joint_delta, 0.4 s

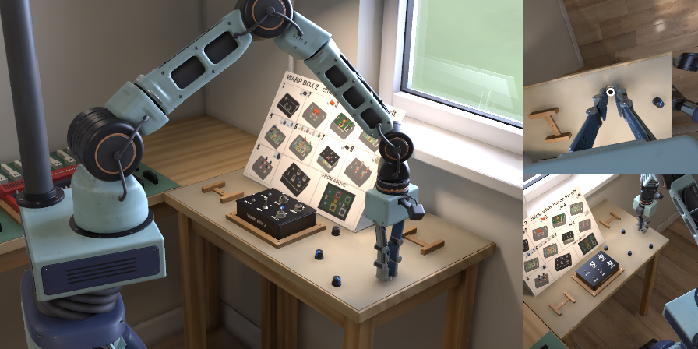R joints -9 53 -22 91 28 41 44, 572 -62 826, 1 0 -100, -94 -34 -1, 16. Torso joints 384. Base. Camera -163 -1256 1650, 33 85 -41, 93 -36 0

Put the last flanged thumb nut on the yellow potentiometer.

R519445530506426529345493 B500500500
